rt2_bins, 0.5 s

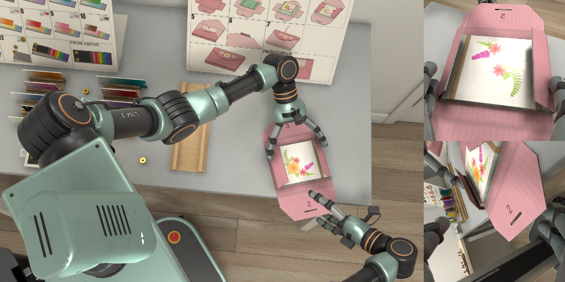R 503 -94 41, -23 83 -50, 13 -49 -86, 107, tips 0 -63 145, 12 61 147, -12 61 147. L 547 70 35, -16 -72 -67, -96 27 -7, 126, tips 0 75 145, 12 -74 146, -12 -75 146. Base. Camera 148 -126 1308, 16 25 -95, 85 -53 0

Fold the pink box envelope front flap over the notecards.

0 129 131 128 128 128 128 38 128 128 128 128 128 128 128 128 128 127 128 125 128 128 128 1 128 127 128 128 128 128 128 129 128 128 128 128
